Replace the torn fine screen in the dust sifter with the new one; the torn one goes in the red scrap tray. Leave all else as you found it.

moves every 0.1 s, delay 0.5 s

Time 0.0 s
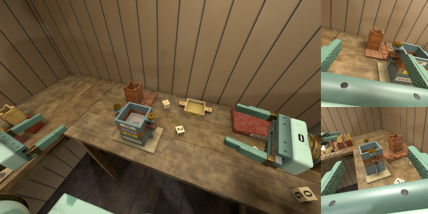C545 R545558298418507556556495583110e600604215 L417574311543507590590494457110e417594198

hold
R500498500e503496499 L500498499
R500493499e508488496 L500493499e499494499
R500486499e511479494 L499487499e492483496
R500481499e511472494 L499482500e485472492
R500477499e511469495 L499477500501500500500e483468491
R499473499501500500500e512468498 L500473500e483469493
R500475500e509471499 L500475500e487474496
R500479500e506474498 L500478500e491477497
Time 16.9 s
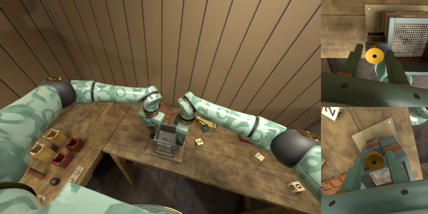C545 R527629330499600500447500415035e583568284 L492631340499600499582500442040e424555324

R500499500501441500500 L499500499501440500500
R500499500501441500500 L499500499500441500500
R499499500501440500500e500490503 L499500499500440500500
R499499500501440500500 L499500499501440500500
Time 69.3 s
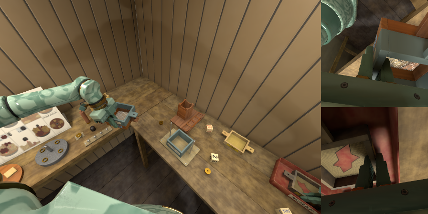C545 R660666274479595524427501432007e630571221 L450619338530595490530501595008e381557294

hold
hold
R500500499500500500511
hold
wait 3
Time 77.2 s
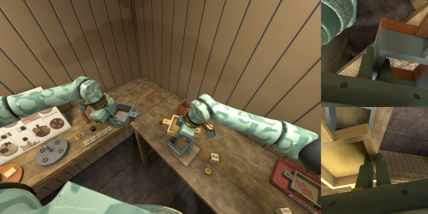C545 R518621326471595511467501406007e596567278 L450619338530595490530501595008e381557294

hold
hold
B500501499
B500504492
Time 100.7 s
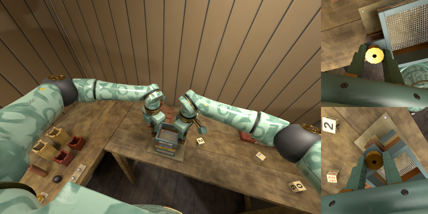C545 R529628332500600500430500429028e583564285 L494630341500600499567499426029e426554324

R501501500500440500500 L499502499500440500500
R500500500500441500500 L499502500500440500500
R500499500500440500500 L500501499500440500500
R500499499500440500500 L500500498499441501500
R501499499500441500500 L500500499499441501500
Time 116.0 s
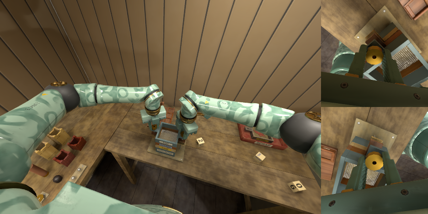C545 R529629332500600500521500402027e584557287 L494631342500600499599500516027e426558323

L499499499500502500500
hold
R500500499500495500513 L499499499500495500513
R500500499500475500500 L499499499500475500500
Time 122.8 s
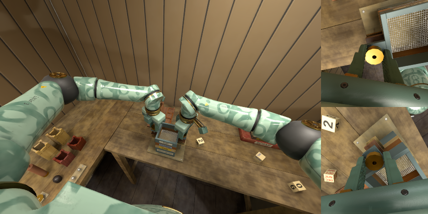C545 R529629332500600499441500419041e583561286 L494631341500600499577499437040e427553325

R499499500500440500500 L499500499499440500500
R500499500500440500500 L500501499499440500500
R501499499500441500500 L500500500500441501500
R501499499500441500500 L500500499500441501500
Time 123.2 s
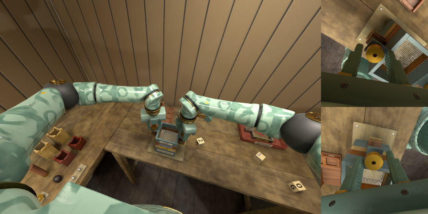C545 R529630332500600500525500403040e584556287 L494630341500600499598500521040e425558323

R500500499500448500483 L500500499500448500483
R500500500500490500500 L500500499500490500500
R499500500500535500500 L500499500500535500500
R500500500500556500500e503513497 L501499499500556500500
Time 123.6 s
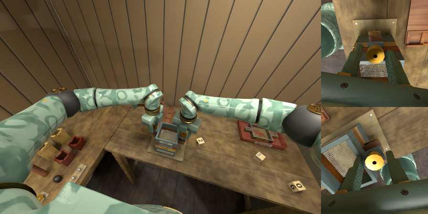C545 R529629332500600500592500460040e583551289 L494630341501600499545501589040e425565321

R500500500500561500500 L501499499500561500500
R500500500500561500493 L500499499500561500494
R500500500501560500504 L500499499500560500500
R500500500501559500500 L500499499500559500500
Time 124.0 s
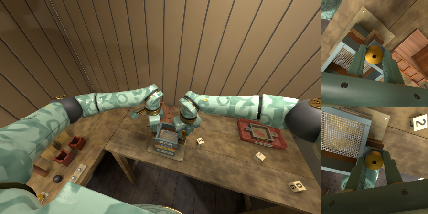C545 R530629331500600500599500517029e582548289 L494630342500600499487501599028e425569320

R500500500500560500500 L500499499500560500500
R501500499500560500500 L500499499501560500500
R501500499500560500500 L500499499501560500500
R500500499500560500500 L500499499500560500500
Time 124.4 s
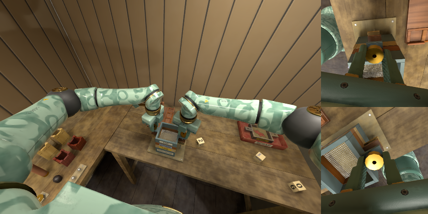C545 R529629332500600499577500436029e583553288 L494630342500600499568501574027e425563322

R500500499500551500511 L500499499500551500513
R500500498500510500500 L500499499500509500500
R500500499500466500500 L500499500500465500500
R500499500500444501500 L499499500500445500500
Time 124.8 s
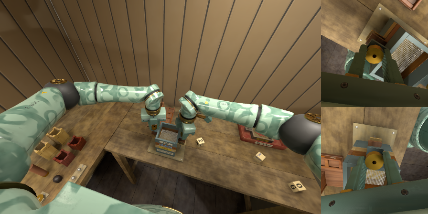C545 R529629332500600500498500400029e584558287 L494630341500600499600500493027e426557324

R500499500500440501500 L499500500500441500500
R500499499500440500500 L500500499500440500500
R500499499500440500500 L500500499500440500500
R500499499500440500500 L500499499500440500500
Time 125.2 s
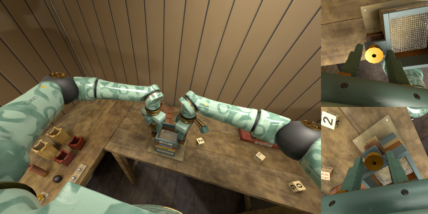C545 R529630332500600499443500418040e583562286 L494630341500600499579500439040e427553325

R500499500500441500500 L500500499500440500500
R500500500500441500500 L500500499500441500500
R500500500500440500500 L500500499500441500500
R500499499500440500500 L500500499499440500500
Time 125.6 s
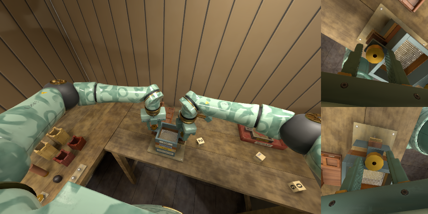C545 R529630332500600500525500403040e584556287 L494630341500600499598500520040e425558323

R501499499500449500483 L500500500499449500483
R500499500500490500500 L500500500500490500500
R500499500500535500500 L500499500501535500500
R500500499500556500500 L500499499500556500500
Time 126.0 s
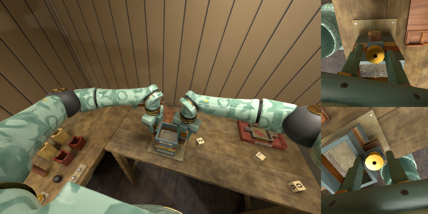C545 R529630332500600500591500459040e583551289 L494630341500600499545500589040e425565321

R500500499500560500500 L500499499500560500500
R500500499500559500500 L500499499501560500495
R500500499501559500500 L500499499501560500500
R500500499500560500494 L500499499501560500500
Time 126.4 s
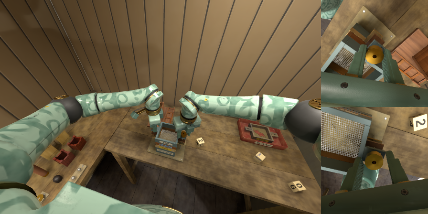C545 R530629332500600500599500517040e582548289 L494630342501600499487501599027e425569320

R500500499500560500500 L500499498501560500500
R500500499500560500500 L500499498501560500500
R500500499500559500500 L500498498500559500500
R500500499500560500500 L500498498500560500500
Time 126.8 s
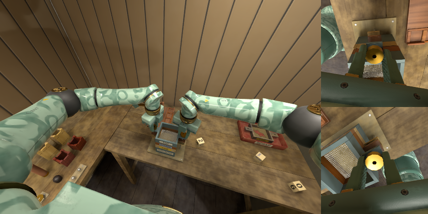C545 R529629332500600499577500436028e583552288 L494630342500600499567501574027e425563322

R500500499500556500500 L500498498500556500500
R499500499500535500500 L500498499500534500500
L500498499500512500500
hold
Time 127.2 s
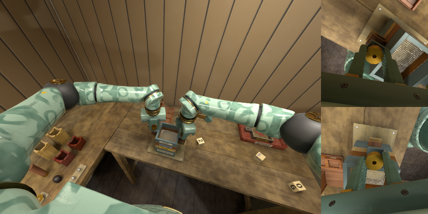C545 R529629332500600500498500400028e584557287 L494631342500600499600500493027e426557324

hold
R500500499500475500512 L500498499500475500513
R500500499500450500500 L500498499500450500500
R500500499500441500500 L499499499500441500500
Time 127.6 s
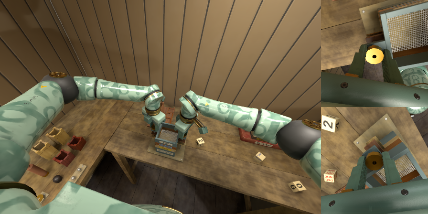C545 R529629332500600499431500428028e584561286 L494631342500600499569499428027e427552325

R500500499500441500500 L499500499500441500500
R500499499500440500500 L500500499500440500500
R500499500500440500500 L500500499500440500500
R500499500500441500500 L500500499500441500500
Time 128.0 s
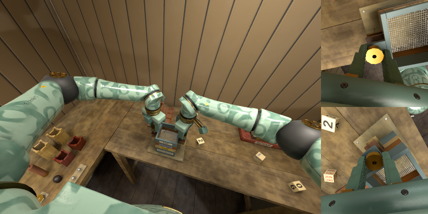C545 R529629332500600499441500419039e584561286 L494631341500600499577499437039e427553325

R500499500500441500500 L500500499499441500500
R500499500500440500500 L500500499499440500500
R501500499499440500500 L500500500500440501500
R501499499499441500500 L500500500500441501500
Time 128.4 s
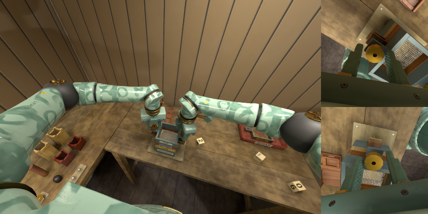C545 R529630332500600500526500403040e584555288 L494630341500600499598500521040e425558323

R500499499500449500483 L499500499500449500483
R500499500500490500500 L499500499500490500500
R500500500500535500500 L500500500500535500500
R500500500500556500500e503513497 L501499499500556500500
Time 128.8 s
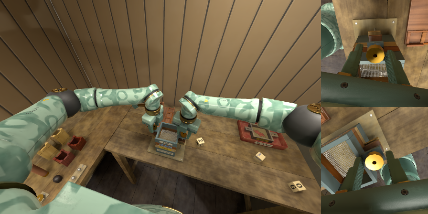C545 R529630332500600500592500460040e583551289 L494630341501600499544501590040e425565321

R500500500501560500500 L501499499500560500500
R500500500501560500500 L500499499500560500500
R500500499500560500500 L500499499500560500505
R500500499500560500500 L500499498500560500500
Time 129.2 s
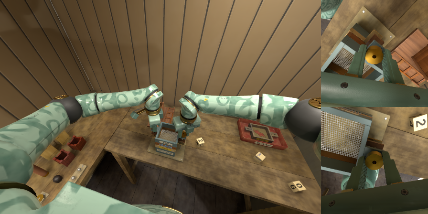C545 R530629332500600500599500517028e582548289 L494630342500600499487501599028e425569320

R500500499500559500500 L500499498501559500500
R500500499500560500500 L500499498500560500500
R500500499500560500500 L500499498500560500500
R500500499501559500500 L500499498500560500500
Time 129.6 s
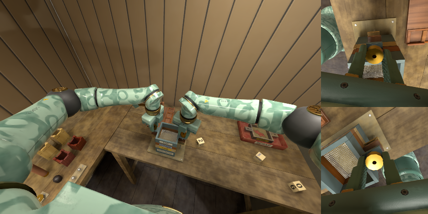C545 R529630332500600500577500436027e583553288 L494631342500600499567501574027e425563322

R500500499501551500513 L500499498500551500513
R500500499500510500500 L500499498500510500500
R500500498500465500500 L500499499500465500500
R500500499500444500500 L499499500500444500500
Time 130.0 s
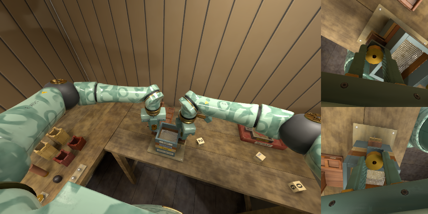C545 R529629332500600499498499400027e584558287 L494631342500600499600500493027e426557324

R500500500500440500500 L499500500500440500500
R500499500500441500500 L500500500500441500500
R500499500500441500500 L500500499500441500500
R500499500500440500500 L500499499500440500500
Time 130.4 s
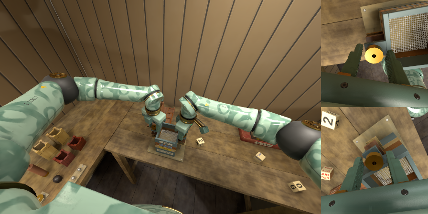C545 R529630332500600500450500413040e584560286 L494631341500600499584500446040e427554325

R500499500500440500500 L500500499500440500500
R500499499499441500500 L500500499500441500500
R500499499499441500500 L500500499500441500500
R500499500500440500500 L500500500500441500500
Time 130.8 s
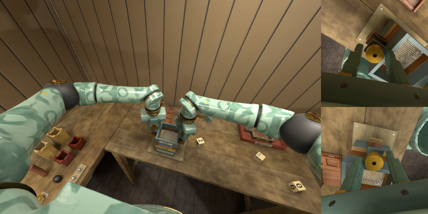C545 R529630332500600500525500403040e584556287 L494631341500600499598500521040e426559323

R500500499500449501483 L499500500500449500483
R500499499500490500500 L499499499500490500500
R500500500500535500500 L500499499500535500500
R500500500500556500500 L500499499500556500500
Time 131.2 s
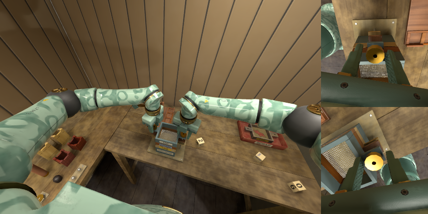C545 R530630332500600500591500460040e583551289 L494630341500600499545501589040e425565321

R500500500500560500495 L500499499500560500495
R500500500501560500500 L500499499500561500500
R500500500501560500500 L500499498500560500500
R500500500500560500500 L500499498501560500500
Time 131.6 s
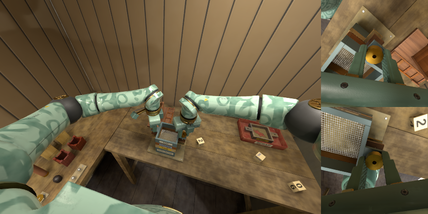C545 R529630331500600499599500517027e582548289 L494631342500600500488501599027e425569319

R500500499500560500500 L500499498501560500500
R500500499500559500500 L500499498500560500500
R500500499500560500500 L500499498500561500500
R500500499500560500500 L500499498501560500500
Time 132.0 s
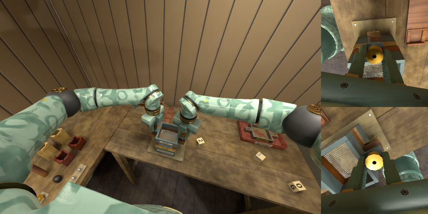C545 R529630332500600500577500437027e583552288 L494631342501600499567500574027e425563322

R500500499500551500513 L500499498501552500513
R500500499500509500500 L500499498500510500500
R500500498500465500500 L500498500500465500500
R500500498500444500500 L499499500500444500500
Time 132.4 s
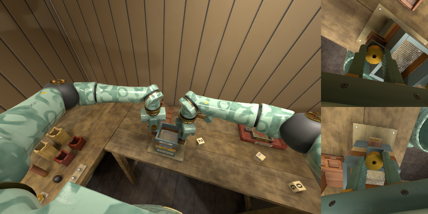C545 R529630332500600500498500400027e584557287 L494631342500600499600500494027e426557324

R500499499500440500500 L499500500500441500500
R500499500500440500500 L500500499500441500500
R500499500500440500500 L500500499499440500500
R500499499500440500500 L500500499499440500500
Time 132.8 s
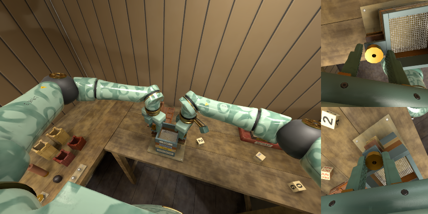C545 R529630332500600500443500418027e584560286 L494631341500600499579499439040e427553325

R500500499500440500500 L500500500500441501500
R500499500500441500500 L500500499500441501500
R501499500500441500500 L500500499500440500500
R501499500500440500500 L499500499500440500500
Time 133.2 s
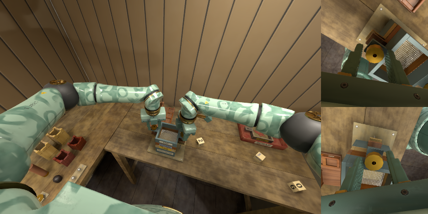C545 R529630332500600500525500403040e583555288 L494631341500600499598500521040e425559323

R500500499500445500500 L499500499500445500500
R500499499500466500500 L500500500500466500500
R500499499500487500500 L500499500500488500500
hold
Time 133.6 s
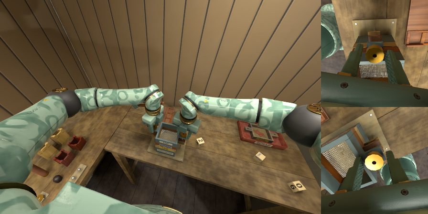C545 R529630332500600500591500460040e583551289 L494631341500600499545501589040e425565321

R500500500
hold
L500500500500500500500
R500500499500501500478 L500500500500500500478
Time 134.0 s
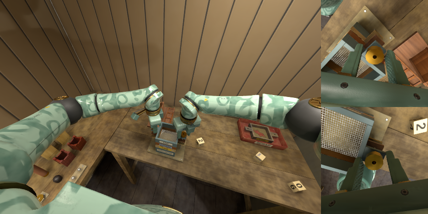C545 R530630331500600500595500532040e582547290 L494631341500600499472501596040e425570319

hold
R500499500500500500500
hold
R500499500500503500500 L500500499500504500500
R500499500500510500500 L500500499500510500500
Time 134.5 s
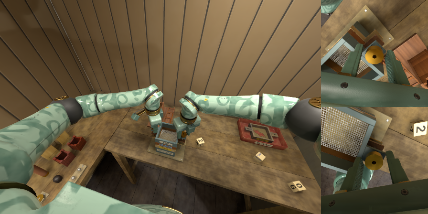C545 R530630332500600500594500534040e582547290 L494631342500600499471501596040e425570319

R500499500500523500500 L500499499500522500500
R500499500500538500500 L501499499500538500500
R500499500500543500500 L501499499500543500500
R500499500500539500500 L501499499500539500500
